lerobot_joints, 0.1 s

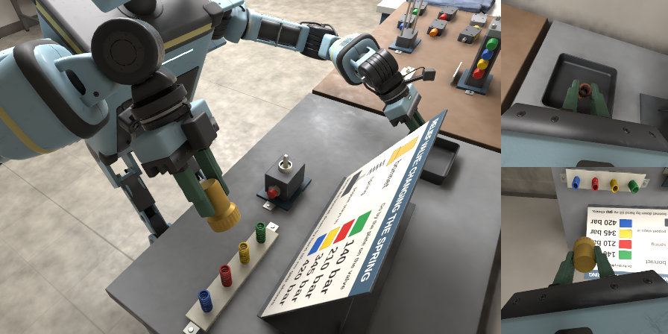R joints 135 45 -77 99 -97 94 -149, 581 -234 291, 48 2 -88, -35 92 -17, 35. L joints 87 50 -52 93 -142 70 46, 686 374 79, 70 13 -70, 18 -98 -1, 20. Torso joints 391. Base. Camera 837 -422 646, -50 52 -69, 74 67 -4
{"right_j1.pos": 134.8, "right_j2.pos": 44.8, "right_j3.pos": -77.3, "right_j4.pos": 99.4, "right_j5.pos": -97.2, "right_j6.pos": 94.4, "right_j7.pos": -149.4, "right_grip.pos": 32, "left_j1.pos": 86.6, "left_j2.pos": 50.1, "left_j3.pos": -52.2, "left_j4.pos": 93.1, "left_j5.pos": -141.6, "left_j6.pos": 70.4, "left_j7.pos": 46.3, "left_grip.pos": 18, "t1.pos": 390.7, "forward.pos": 0.0, "left.pos": 0.0, "turn_left.pos": 0.0}

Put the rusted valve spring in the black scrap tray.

{"right_j1.pos": 134.9, "right_j2.pos": 44.8, "right_j3.pos": -77.2, "right_j4.pos": 99.5, "right_j5.pos": -97.2, "right_j6.pos": 94.4, "right_j7.pos": -149.3, "right_grip.pos": 0, "left_j1.pos": 84.2, "left_j2.pos": 48.9, "left_j3.pos": -52.8, "left_j4.pos": 90.2, "left_j5.pos": -143.9, "left_j6.pos": 66.5, "left_j7.pos": 46.5, "left_grip.pos": 0, "t1.pos": 390.8, "forward.pos": -0.1, "left.pos": 0.0, "turn_left.pos": 0.0}
